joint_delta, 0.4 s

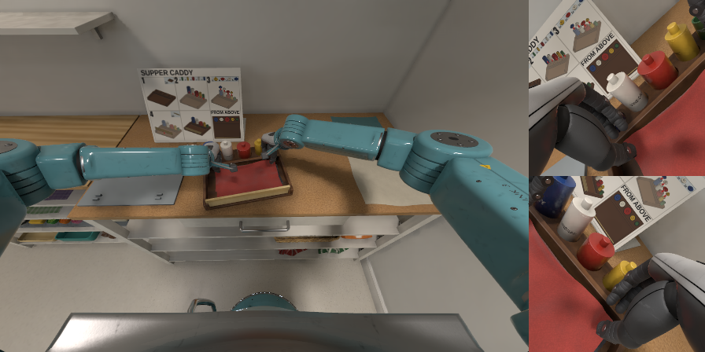R joints 82 17 -94 77 48 -50 51, 602 -18 885, 3 2 -100, 91 40 4, 22, tips 15 28 124, 21 66 125, 4 65 126. L joints 84 38 -103 105 25 -70 95, 561 167 884, 17 2 -99, -98 -13 -17, 18, tips 15 -30 124, 21 -63 125, 4 -63 125. Torso joints 311. Base. Head 0 52. Camera 142 0 1360, 62 0 -79, 0 -100 0

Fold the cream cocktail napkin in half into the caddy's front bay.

R516553497621516425534499t500500499i500500500m500500500 L536528509560639471461500t500500500i500500500m500500500 T499 B500500500 E499500
